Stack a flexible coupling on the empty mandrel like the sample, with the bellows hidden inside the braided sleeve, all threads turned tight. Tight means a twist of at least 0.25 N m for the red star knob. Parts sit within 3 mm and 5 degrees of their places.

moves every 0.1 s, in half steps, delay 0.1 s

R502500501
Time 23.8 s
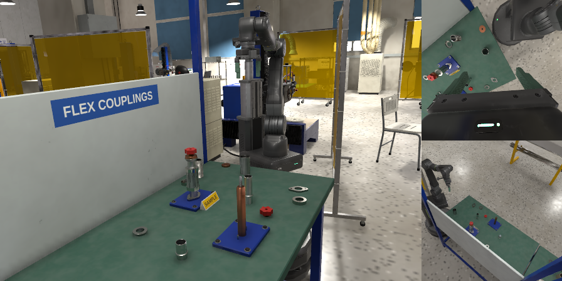C515 R545528639500600500584500554110e593495713

B501501498
B503505494
B506511489
B510516483
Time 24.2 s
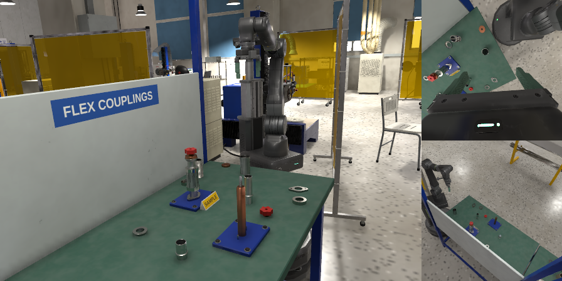C515 R545529639500600500585500553110e594495713

B513521476
B516525471
B519530466
B522534461
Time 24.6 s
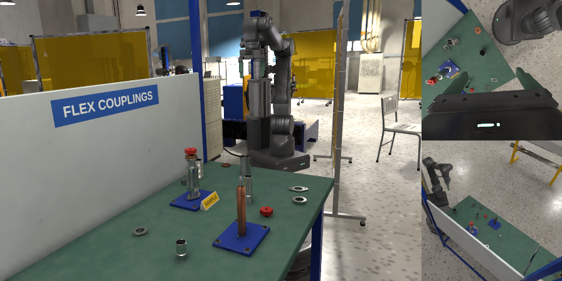C515 R551529642500600500589500546110e604495712

B525538456
B528542452
B530545448
B532548444
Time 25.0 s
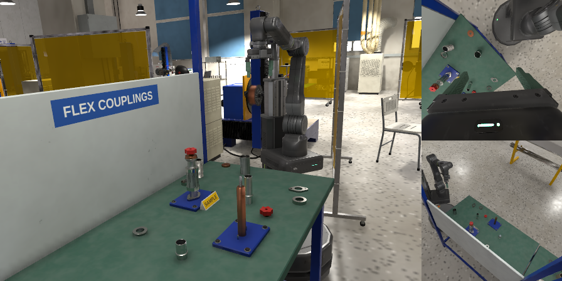C515 R561529647500600500594500533110e623495709

B534551441
B536553438
B538555436
B539557434
